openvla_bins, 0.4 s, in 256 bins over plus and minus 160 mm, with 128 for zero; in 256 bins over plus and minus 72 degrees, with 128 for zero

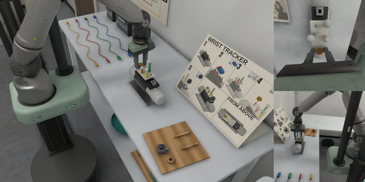R 18 -130 1088, 0 74 68, -83 38 -41, 36. Base. Camera 776, 0 -74 -68

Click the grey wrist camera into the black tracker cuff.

128 124 123 128 128 128 85 128 128 128
